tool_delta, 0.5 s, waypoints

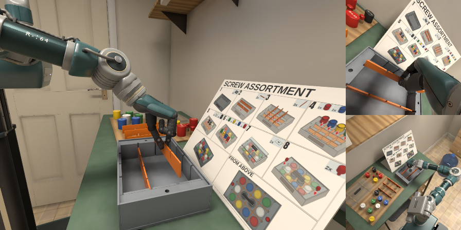R -18 182 405, 11 99 -7, 97 -9 24, 0, tips 15 40 125, 16 53 125, 6 45 62, -10 43 56, -22 42 51. Base. Camera 1162, 1 25 97, 100 -3 0

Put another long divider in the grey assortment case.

R501501507t501509497i501492497m500499500r500500500l501498501 B500500500
